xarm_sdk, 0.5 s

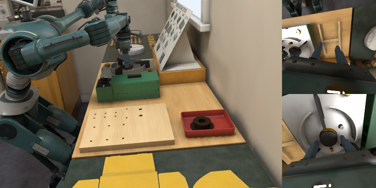R 446 -7 100, -1 -1 -100, -8 -100 1, 72. L 404 217 193, -1 0 -100, 43 90 0, 41. Base. Camera 407 -1280 506, 7 91 -41, 99 -11 -8
right.set_servo_cartesian([446.0, -6.6, 99.6, 179.5, 0.3, -4.7])
right.set_gripper_position(553)
left.set_servo_cartesian([404.1, 217.1, 193.2, 180.0, -0.5, 154.6])
left.set_gripper_position(320)
base.move(0.0, 0.0, 0.0)

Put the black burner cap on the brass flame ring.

right.set_servo_cartesian([424.6, -32.6, 187.2, 179.5, 0.3, -4.8])
left.set_servo_cartesian([404.0, 217.1, 193.3, 180.0, -0.4, 154.6])
base.move(0.1, 0.0, 0.0)
